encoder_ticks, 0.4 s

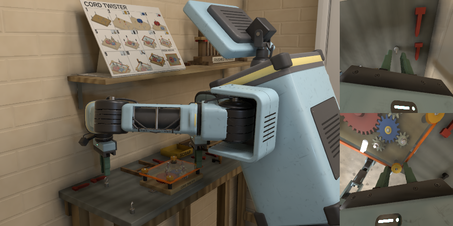R joints 109 21 -97 118 -97 84 -127, 364 -39 65, 0 0 -100, 70 -71 0, 37. L joints 115 34 -104 75 95 -78 110, 593 242 64, -1 0 -100, 94 -34 -1, 24. Torso joints 438. Base. Camera -363 1039 540, 61 -76 -21, -78 -63 -1
3292,2291,941,3395,941,3004,605,37,3356,2433,861,2904,3130,1160,3305,24,438,0,0,2048

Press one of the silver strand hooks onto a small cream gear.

3291,2289,941,3389,942,3004,601,29,3356,2433,861,2904,3130,1160,3305,24,438,0,0,2048
